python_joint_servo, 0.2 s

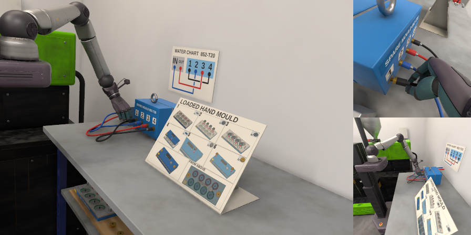R joints -37 75 -12 78 136 -40 -10, 592 151 63, 38 8 -92, 0 -100 -8, 0, tips 15 37 125, 16 58 126, 6 43 74, -10 40 66, -21 39 59. Torso joints 903. Base. Camera -127 -1103 464, 62 74 -24, 78 -62 11
arm.servo_j([-0.653, 1.301, -0.207, 1.357, 2.372, -0.702, -0.182])
arm.gripper.move(0.000)
arm.move_thumb(0.015, 0.037, 0.125)
arm.move_index(0.016, 0.058, 0.126)
arm.move_middle(0.006, 0.043, 0.074)
arm.move_ring(-0.010, 0.040, 0.066)
arm.move_little(-0.021, 0.039, 0.059)
torso.move(0.903)
base.move(0.000, 0.000, 0.000)

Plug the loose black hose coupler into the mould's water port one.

arm.servo_j([-0.653, 1.302, -0.206, 1.356, 2.372, -0.703, -0.183])
arm.move_thumb(0.018, 0.064, 0.113)
arm.move_index(0.022, 0.027, 0.112)
arm.move_middle(0.006, 0.043, 0.071)
arm.move_ring(-0.010, 0.040, 0.063)
arm.move_little(-0.021, 0.039, 0.057)
